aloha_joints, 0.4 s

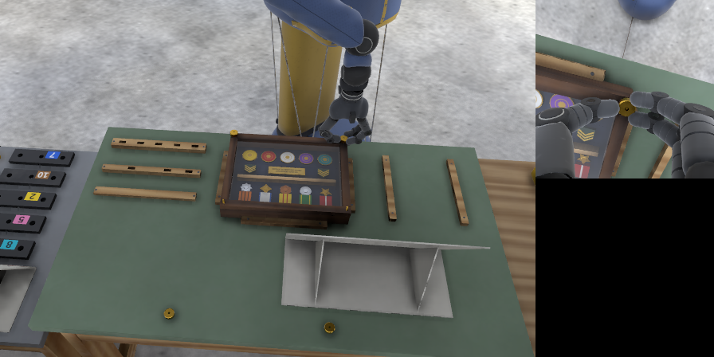R joints -30 122 15 132 -58 9 86, 525 -451 60, 0 1 -100, 48 88 0, 12, tips 0 -19 158, 15 16 159, -15 16 159. Torso joints 631. Base. Camera 1185 -1227 1094, -51 38 -78, 59 81 1
[-0.518, 2.133, 0.267, 2.302, -1.016, 0.157, 1.495, 0.08, 0.000, -0.019, 0.158, 0.015, 0.016, 0.159, -0.015, 0.016, 0.159, 0.631, 0.000, 0.000, 0.000]

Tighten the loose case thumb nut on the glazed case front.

[-0.535, 2.120, 0.297, 2.303, -1.042, 0.152, 2.255, 0.00, 0.000, -0.015, 0.156, 0.015, 0.014, 0.158, -0.015, 0.011, 0.157, 0.631, 0.000, 0.000, 0.000]
